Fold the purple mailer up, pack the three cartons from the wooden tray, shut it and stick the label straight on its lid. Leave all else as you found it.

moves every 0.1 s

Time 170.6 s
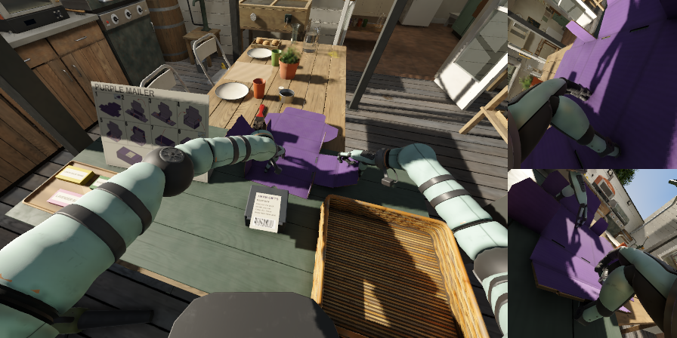C551 R582632359482597517432476570029t512511591i513567591m505536563e612593266 L519641372490599511433502426080t513510603i517410604m503410605e460568303 E500545

R489476505502500504500t500501499 Lt504493502
R486476507502500505500
R484476508502500505500t501501499 Lt504495501
R482476509502500505500 Li501501500
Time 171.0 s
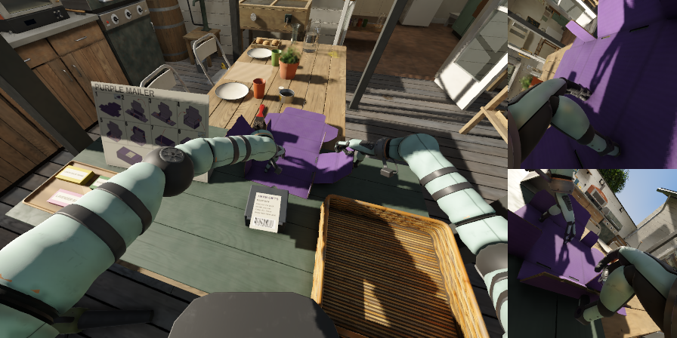C551 R576623361476595519434470569028t512511590i513567591m505536563e612591267 L519641372490599511433502426080t513510603i517410604m503410605e460568303 E500545

R480477509502500506500 Lt504496500
R476479510502500506500
R473482512502500506500
R470486513502500505500t501499500 Lt504496501m502495501
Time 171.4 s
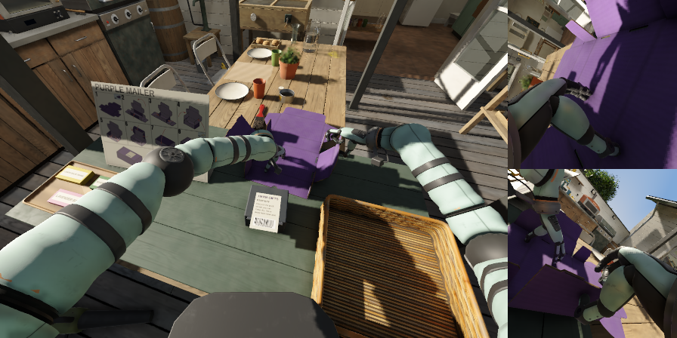C551 R564613366467592523438461568028t513512590i513567591m505536563e610591272 L519641372490599511433501426080t513510602i518411604m503409605e460568303 E500545

R469490514501500504500 Lm502496501
R470494513501500503500
R472497512501500503500
R478499510 Lt503495501
